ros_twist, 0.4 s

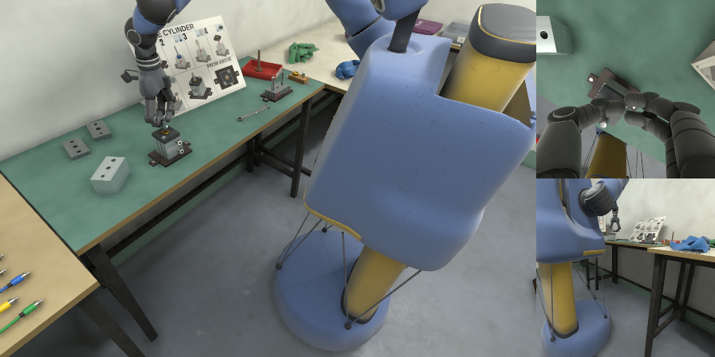R 640 225 904, 1 0 -100, 39 -92 0, 0, tips 0 -11 157, 15 7 159, -15 9 159. Base. Camera -19 752 1420, 33 -64 -69, -87 -49 4

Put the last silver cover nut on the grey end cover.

twist: {linear: {x: 0.000, y: -0.006, z: -0.007}, angular: {x: 0.00, y: 0.01, z: -0.37}}
gripper: {position: 0.014}
thumb: {thumb_x: 0.000, thumb_y: -0.013, thumb_z: 0.001}
index: {index_x: 0.000, index_y: 0.013, index_z: 0.000}
middle: {middle_x: 0.000, middle_y: 0.010, middle_z: 0.000}
cmd_vel: {linear: {x: 0.000, y: 0.000}, angular: {z: 0.000}}
